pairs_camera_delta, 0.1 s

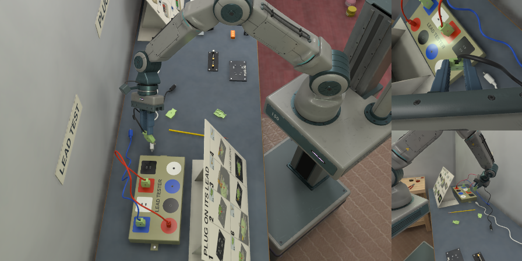R -161 -1 1282, -4 97 26, -75 -20 63, 20. Base. Camera 1238, -1 -54 -84

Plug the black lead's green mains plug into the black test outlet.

position x=-2 y=+13 z=-3 rotation rx=+1.0 ry=-8.8 rz=-2.7 grip=-19 | base forward=+0 left=+0 turn_left=+0.0
